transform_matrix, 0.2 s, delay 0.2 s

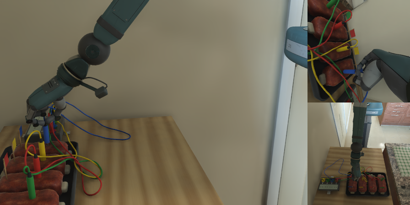R 772 -45 110, 21 -39 -90, 89 46 1, 0, tips 17 37 106, 19 53 108, 6 43 70. Base. Camera 583 795 444, -10 -94 -32, -99 11 0
matrix: -0.407 0.889 0.211 0.772 0.799 0.458 -0.390 -0.045 -0.444 0.010 -0.896 0.110; gripper: 0.000; thumb: 0.017 0.037 0.106; index: 0.019 0.053 0.108; middle: 0.006 0.043 0.070
base: 0.000 0.000 0.000

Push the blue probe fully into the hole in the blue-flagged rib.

matrix: -0.411 0.888 0.206 0.771 0.799 0.460 -0.388 -0.045 -0.439 0.006 -0.898 0.085; thumb: 0.022 0.061 0.088; index: 0.025 0.031 0.088; middle: 0.006 0.043 0.067
